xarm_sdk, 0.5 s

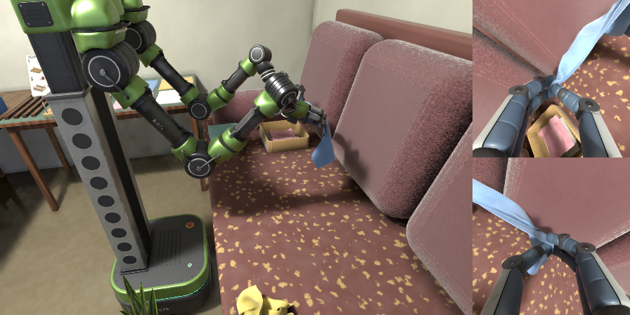R 706 -213 1013, 85 7 -52, 38 -76 52, 0, tips 0 -6 145, 12 1 146, -12 4 147. L 702 2 1012, 81 -21 -55, -55 -59 -59, 0, tips 0 4 145, 12 -1 147, -12 0 146. Base. Camera 322 -1043 1454, 9 83 -55, 99 -14 -5
right.set_servo_cartesian([705.7, -213.1, 1012.6, 135.0, -42.2, 60.7])
right.set_gripper_position(0)
right.move_thumb(0.0, -6.2, 145.4)
right.move_index(11.5, 1.2, 145.8)
right.move_middle(-11.5, 4.1, 146.8)
left.set_servo_cartesian([701.8, 2.1, 1011.8, -133.1, -36.3, -75.5])
left.set_gripper_position(0)
left.move_thumb(0.0, 4.0, 144.5)
left.move_index(11.5, -0.9, 147.0)
left.move_middle(-11.5, -0.5, 146.3)
base.move(0.0, 0.0, 0.0)

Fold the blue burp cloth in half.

right.set_servo_cartesian([705.7, -213.1, 1012.6, 135.0, -42.2, 60.8])
right.move_thumb(0.0, 20.5, 128.7)
right.move_index(11.5, -17.1, 134.8)
right.move_middle(-11.5, -18.2, 134.7)
left.set_servo_cartesian([701.7, 2.2, 1011.8, -133.1, -36.3, -75.5])
left.move_thumb(0.0, -21.2, 128.7)
left.move_index(11.5, 20.2, 134.6)
left.move_middle(-11.5, 19.8, 134.5)
base.move(0.1, 0.0, 0.0)
